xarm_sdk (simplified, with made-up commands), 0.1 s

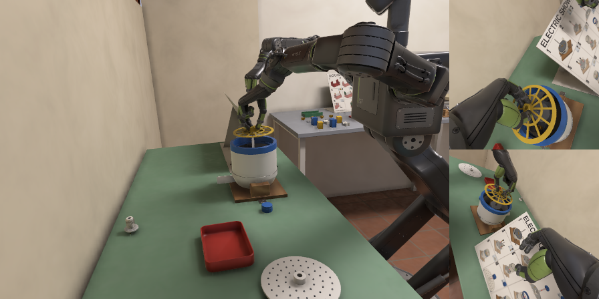R 445 -221 271, 0 1 -100, 72 69 1, 32, tips 15 23 124, 23 70 125, 6 70 125, -10 40 66, -22 39 59. L 487 72 223, 1 -1 -100, -90 44 -1, 13, tips 16 -33 124, 24 -60 126, 6 -62 125, -10 -40 60, -20 -40 54. Base. Camera 535 1030 457, 5 -95 -31, -100 -3 -7
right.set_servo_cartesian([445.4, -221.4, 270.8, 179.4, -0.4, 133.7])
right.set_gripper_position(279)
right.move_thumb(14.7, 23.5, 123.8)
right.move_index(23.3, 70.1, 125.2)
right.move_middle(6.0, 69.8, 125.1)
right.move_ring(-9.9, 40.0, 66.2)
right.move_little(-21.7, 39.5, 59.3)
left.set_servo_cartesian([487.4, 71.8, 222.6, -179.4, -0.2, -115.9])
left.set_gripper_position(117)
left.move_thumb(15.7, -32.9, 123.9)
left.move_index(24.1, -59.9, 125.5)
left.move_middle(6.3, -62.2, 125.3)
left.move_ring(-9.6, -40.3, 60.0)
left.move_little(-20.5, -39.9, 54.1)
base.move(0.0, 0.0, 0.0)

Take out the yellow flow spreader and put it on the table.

right.set_servo_cartesian([445.1, -221.4, 271.0, 179.4, -0.3, 133.7])
right.set_gripper_position(282)
right.move_thumb(14.7, 23.2, 123.9)
right.move_index(23.3, 70.3, 125.2)
right.move_middle(6.0, 70.0, 125.2)
right.move_ring(-10.0, 40.0, 65.8)
right.move_little(-21.3, 39.2, 58.6)
left.set_servo_cartesian([473.4, 105.7, 231.0, -179.5, -0.3, -116.0])
left.set_gripper_position(0)
left.move_thumb(16.9, -46.5, 119.4)
left.move_index(22.4, -52.4, 122.9)
left.move_middle(6.1, -54.8, 122.0)
left.move_ring(-9.6, -40.8, 57.3)
left.move_little(-20.5, -39.8, 52.4)
